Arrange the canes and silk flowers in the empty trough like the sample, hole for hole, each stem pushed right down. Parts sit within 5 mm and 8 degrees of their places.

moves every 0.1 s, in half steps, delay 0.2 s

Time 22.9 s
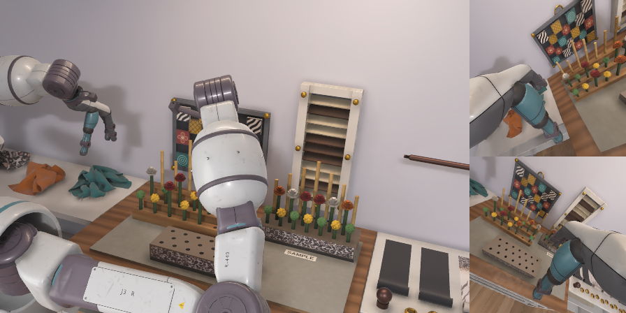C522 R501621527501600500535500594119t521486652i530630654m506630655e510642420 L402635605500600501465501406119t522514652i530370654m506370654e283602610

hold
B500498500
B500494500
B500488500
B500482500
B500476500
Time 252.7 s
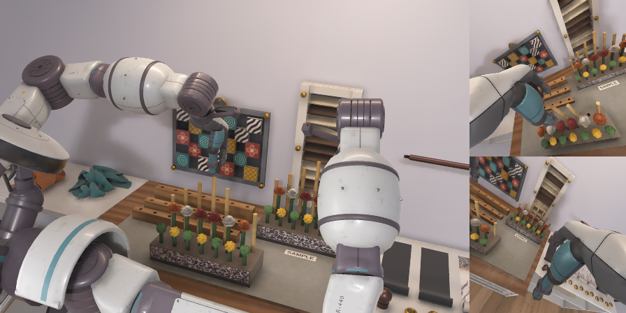C522 R570621501501600500535500594119t521486652i530630654m506630655e548645397 L495631566502600497480498402051t521488656i529392658m507441630e380583578

Li496493498m501502492
Lm501500494
Lm501499495
hold
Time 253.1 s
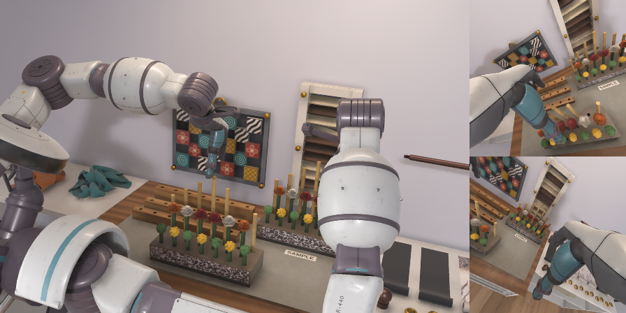C522 R570621501501600500535500594119t521486652i530630654m506630655e548645397 L495631566502600497480498402084t522514652i522370653m508447597e380583578

L502500508502502500500t500498501i500502501
L508500523502506500500t500494502i500505502
L513502542501514498500t500491501i500509501
L519508561503524497500t500489501i500510501
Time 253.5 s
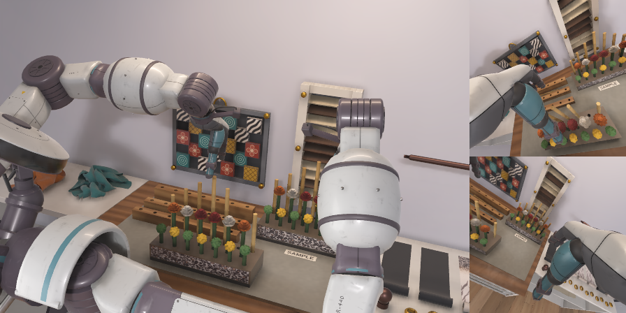C522 R570621501501600500535500594119t521486652i530630654m506630655e548645397 L496631567502600498479498402083t522513652i522372653m509446593e380583578

L520512573507534494500t499489500i499510500e468532531
L522516571506538492500t499490500i499509500e463536534
L520518563506540492500t500490500i500510500e462542536
L520520557506540492500t500490499i500511498e466546535
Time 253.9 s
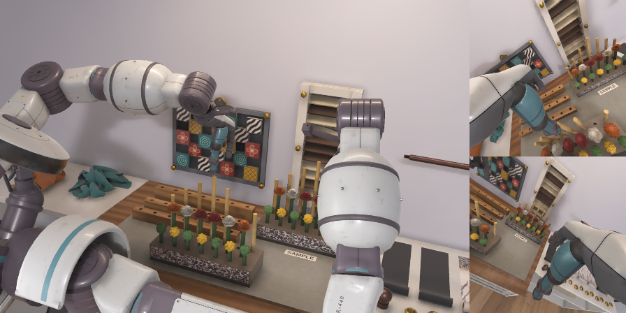C522 R570621501501600500535500594119t521486652i530630654m506630655e548645397 L500632579503600501462502408063t521499654i521385655m509446593e376588582

L519524553508540490500t501491495i501511492e464552536
L519528551508540490500t501490489i501509489e467552533
L518530547506540492500t501493489
L517532543506542492500t500500499i501502494
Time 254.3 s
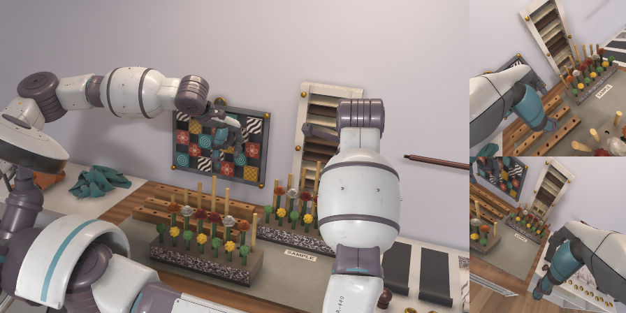C522 R570621501501600500535500594119t521486652i530630654m506630655e548645397 L504637591509600504438508422043t522486651i522400650m509446593e370597589

L516534541506542490500t500500497
L516536539506540490500t498498497
L517538537506540492500t498497495e484556520
L517540535506540492500t501499497
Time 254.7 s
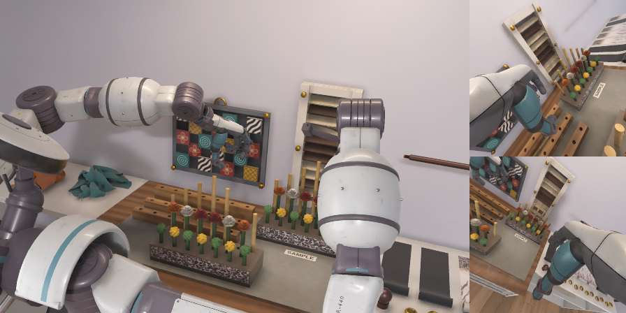C522 R570621501501600500535500594119t521486652i530630654m506630655e548645397 L508643600515599505419515444037t523483644i523404641m509446593e365608595

L516542533506540492500t502500499
L516546531506538492500
L517548529506538492500
L517550527506540492500
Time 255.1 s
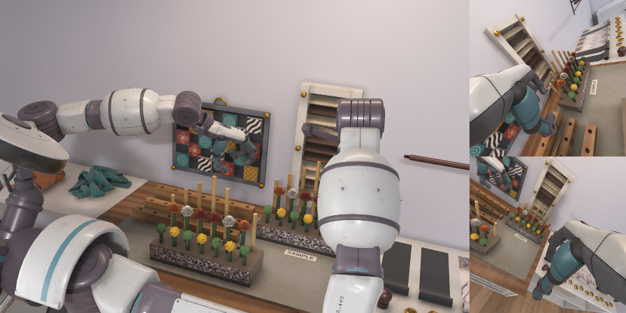C522 R570621501501600500535500594119t521486652i530630654m506630655e548645397 L511651607520598505407521469035t523480640i523404641m509446593e363621599

L516554525506540492500
L516558523506540492500e515574502
L517562520506540492500
L518564516506540492500
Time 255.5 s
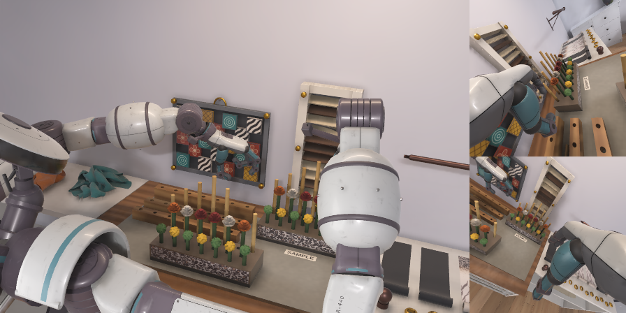C522 R570621501501600500535500594119t521486652i530630654m506630655e548645397 L515662612526597503403526497035t523480640i523404641m509446593e364636601

L518570514507538494500
L516572513507534494500
L515566509505528495500e538554486
L511554503503516497500
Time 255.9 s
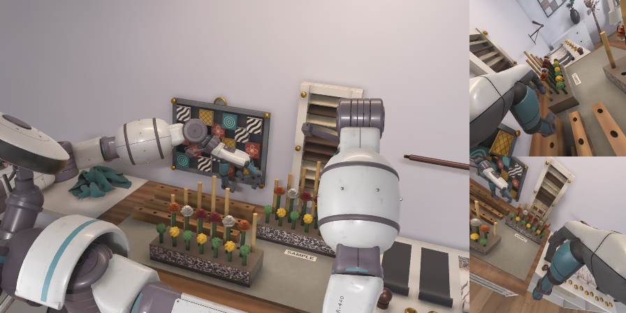C522 R570621501501600500535500594119t521486652i530630654m506630655e549645397 L519675615531595499408530525035t523480640i523404641m509446593e371652600

L508534500502506500500
L504518499
hold
hold
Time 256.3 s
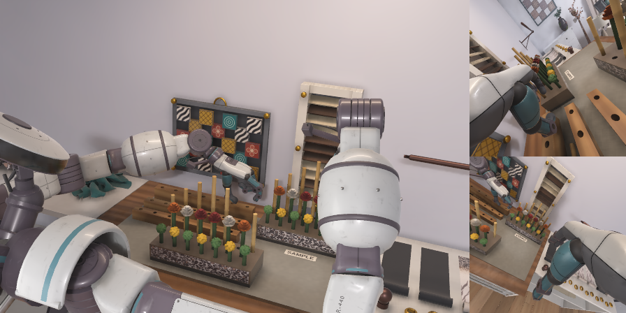C522 R570621501501600500535500594119t521486652i530630654m506630655e548645397 L521685616532595497412531535035t523480640i523404641m509446593e376660598

hold
Lt498498501i501502501
hold
Lt498498501i502504499
Lt499500501i502504499
Lt499500501i502504499
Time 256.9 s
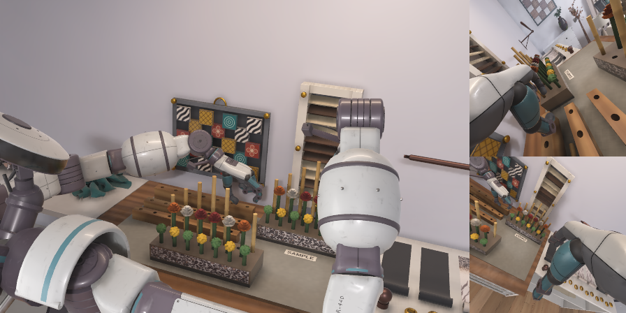C522 R570621501501600500535500594119t521486652i530630654m506630655e548645397 L521685616532595498412531535032t521479641i524405642m509446593e376661598

Lt499500501i502504499
Lt498500501i501504499
Li501504499
Lt498500500i501504499
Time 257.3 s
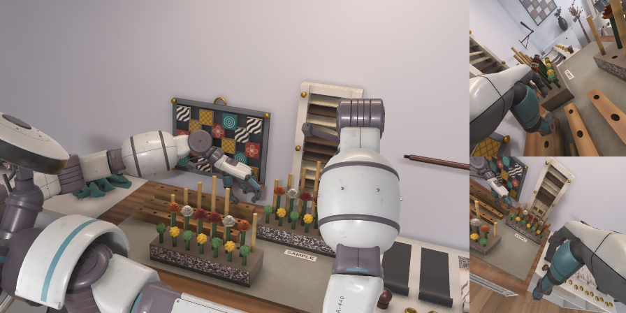C522 R570621501501600500535500594119t521486652i530630654m506630655e548645397 L521685616532595498411531535030t520479642i527411640m509446593e376661598

Lt498500500i501504499
Lt498500500i501504499
Lt498500500i501504499
Lt506495493i497495496
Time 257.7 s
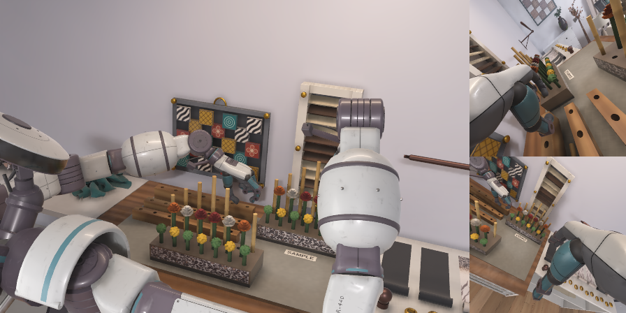C522 R570621501501600500535500594119t521486652i530630654m506630655e548645397 L521685616532595498411531535027t518479642i528415639m509446593e376661598

Lt507498492i496490496
Lt505502498i495487503
Lt499508508i496488511
Lt498510514i497491514
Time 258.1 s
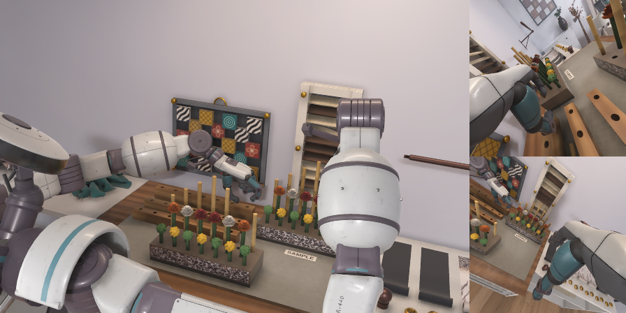C522 R570621501501600500535500594119t521486652i530630654m506630655e548645397 L521685616532595498411531535027t523476636i525410636m509446593e376661598

Lt499508513i499494513
Lt501508508i500497507
Lt502505504i500495504
Lt502503501
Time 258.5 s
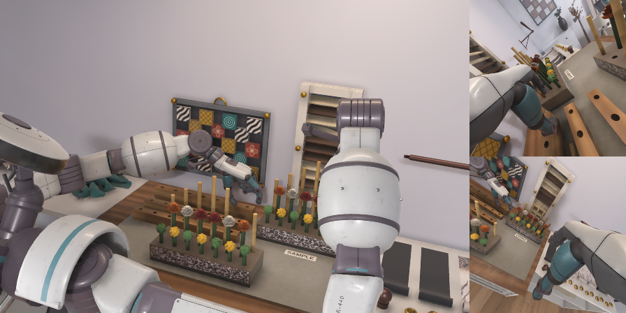C522 R570621501501600500535500594119t521486652i530630654m506630655e548645397 L521685616532595498411531535045t521487651i522397653m509446593e376661598

hold
Lt500501500
Lt498500500
Lt498500500
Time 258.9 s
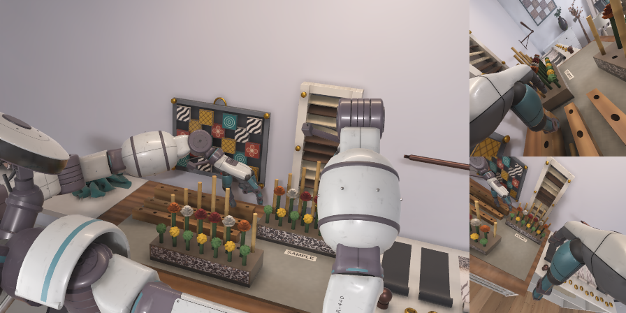C522 R570621501501600500535500594119t521486652i530630654m506630655e548645397 L521685616532595498411531535051t523491653i521393655m509446593e376661598

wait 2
L499510502499500496500
L497520503496500491500
L495530505495500489500
L495530505495500489500
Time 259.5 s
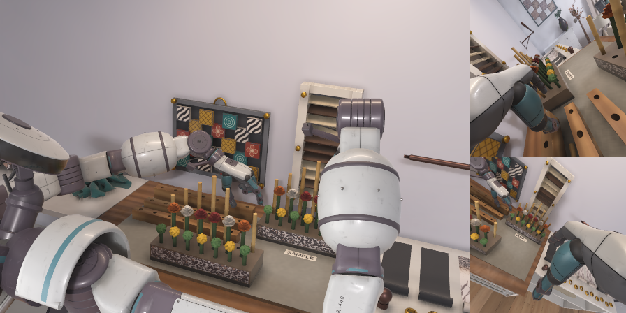C522 R570621501501600500535500594119t521486652i530630654m506630655e548645397 L521686616534594497412533534051t522491653i521393655m509446593e376661598

L497532503496500491500
L498532500
L500532500e495516497
L500526500e498510499
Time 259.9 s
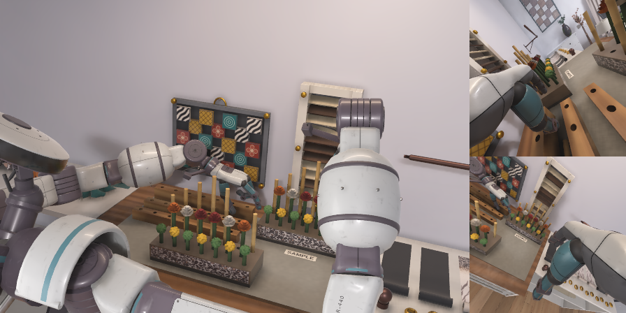C522 R570621501501600500535500594119t521486652i530630654m506630655e548645397 L520692617540591494415540533051t522491653i521393655m509446593e373670597

L500522500e497512497
L500516500e499512496
L500512500e498506499
L498510500e496504499
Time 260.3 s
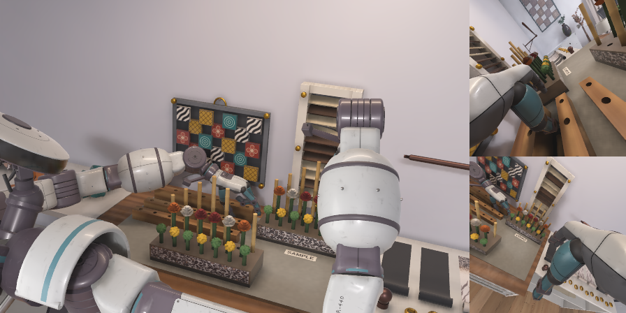C522 R570621501501600500535500594119t521486652i530630654m506630655e548645397 L520698617541591494415540533051t522491653i521393655m509446593e372673596

L494508501e494506500
L493504504e494500501
L489504505
L487502505
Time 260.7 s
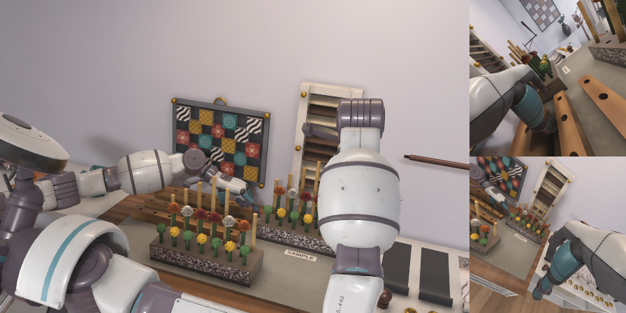C522 R570621501501600500535500594119t521486652i530630654m506630655e548645397 L520699617541591494415540533051t522491653i521393655m509446593e372675596

L483502506
L480502509500500502500t500502500
L474504513501500504500
L470504514501500506500t500503500
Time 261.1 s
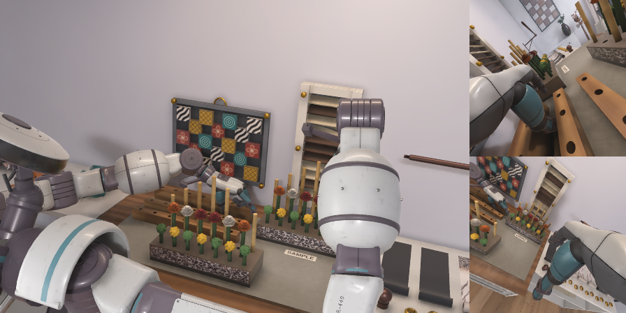C522 R570621501500600500535500594119t521486652i530630654m506630655e548645397 L517700618540591494415540533049t521489653i521393655m509446593e369675597

L467504516504500507500
L462504520504500507500t500504500e474484511
L456504523502500510500t500505500
L454504522502500510500
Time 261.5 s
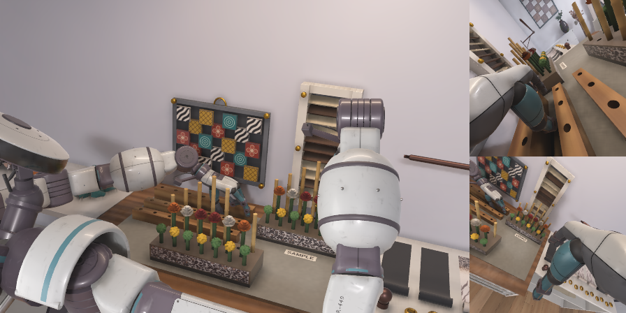C522 R570621501500600500535500594119t521486652i530630654m506630655e548645397 L511700621536593496413536534049t522489653i521393655m509446593e365674598

L454504522502502508500t500505500
L452504522501502506500
L452504522e462496505
L452502522
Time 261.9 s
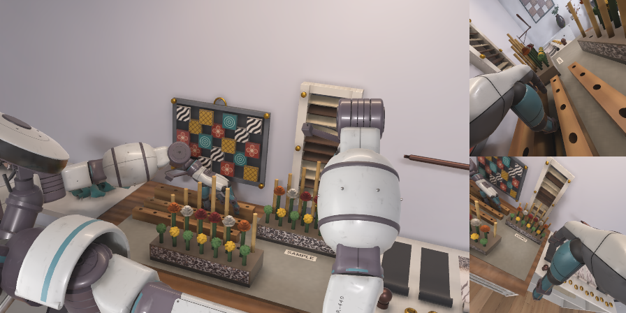C522 R570621501500600500535500594119t521486652i530630654m506630655e548645397 L501701626531595498411530535051t521491653i521393655m509446593e359671600

L451502520500500500500
L450502521
L451502520
L451502520
